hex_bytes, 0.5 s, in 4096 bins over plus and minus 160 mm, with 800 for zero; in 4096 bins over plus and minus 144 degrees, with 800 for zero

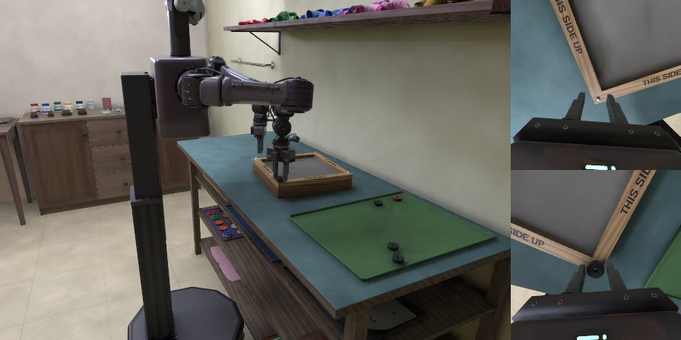R 101 515 1358, 0 100 0, 74 0 -67, 39. L 24 490 1664, 0 100 0, -13 0 -99, 40. Base. Camera 608, 0 34 94, 100 0 0

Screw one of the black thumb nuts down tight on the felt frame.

8028037FE8007FC587A72800800800800800800A22800800800
